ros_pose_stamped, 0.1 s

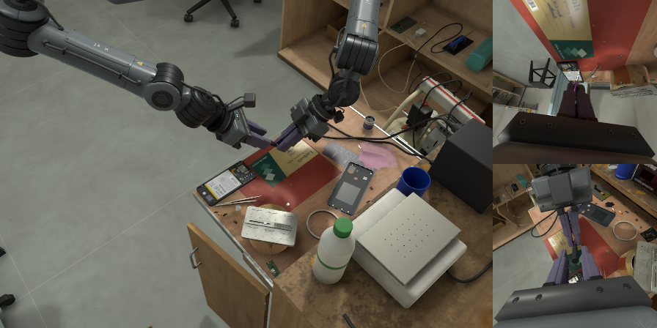R 506 168 913, 1 71 -70, 100 -1 0, 26. L 506 223 872, 0 -67 -74, 100 0 0, 8. Camera 1137 -33 1696, -58 15 -80, 26 97 -1
right_pose: {position: {x: 0.5059, y: 0.1682, z: 0.9132}, orientation: {x: -0.655, y: -0.650, z: -0.274, w: 0.271}}
right_gripper: {position: 0.0263}
left_pose: {position: {x: 0.5062, y: 0.2226, z: 0.8721}, orientation: {x: 0.658, y: 0.662, z: -0.254, w: 0.254}}
left_gripper: {position: 0.0079}

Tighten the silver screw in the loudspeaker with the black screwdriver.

right_pose: {position: {x: 0.4981, y: 0.1426, z: 0.9310}, orientation: {x: -0.665, y: -0.633, z: -0.265, w: 0.295}}
right_gripper: {position: 0.0133}
left_pose: {position: {x: 0.4911, y: 0.2246, z: 0.8736}, orientation: {x: 0.666, y: 0.669, z: -0.233, w: 0.233}}
left_gripper: {position: 0.0059}
